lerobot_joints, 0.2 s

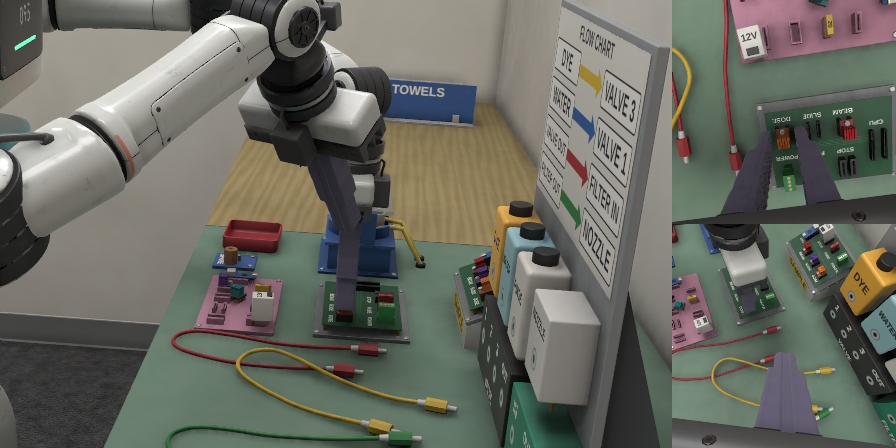R joints 65 55 -44 107 -91 83 -11, 517 -193 1065, 33 47 -82, 83 -56 1, 0. L joints 93 2 -106 60 -80 77 -128, 541 -2 899, 1 -1 -100, 7 100 -1, 25. Torso joints 385. Base. Camera 430 -1187 1380, 7 95 -31, 100 -5 7
{"right_j1.pos": 64.9, "right_j2.pos": 55.1, "right_j3.pos": -44.5, "right_j4.pos": 106.9, "right_j5.pos": -91.1, "right_j6.pos": 82.7, "right_j7.pos": -10.5, "right_grip.pos": 0, "left_j1.pos": 92.8, "left_j2.pos": 2.2, "left_j3.pos": -106.2, "left_j4.pos": 60.3, "left_j5.pos": -79.5, "left_j6.pos": 76.9, "left_j7.pos": -127.6, "left_grip.pos": 20, "t1.pos": 385.1, "forward.pos": 0.0, "left.pos": 0.0, "turn_left.pos": 0.0}

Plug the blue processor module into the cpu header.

{"right_j1.pos": 64.7, "right_j2.pos": 55.1, "right_j3.pos": -44.6, "right_j4.pos": 107.0, "right_j5.pos": -91.3, "right_j6.pos": 82.4, "right_j7.pos": -10.4, "right_grip.pos": 0, "left_j1.pos": 95.3, "left_j2.pos": 7.7, "left_j3.pos": -106.8, "left_j4.pos": 70.2, "left_j5.pos": -79.6, "left_j6.pos": 76.2, "left_j7.pos": -123.4, "left_grip.pos": 20, "t1.pos": 387.4, "forward.pos": 0.0, "left.pos": 0.0, "turn_left.pos": 0.0}
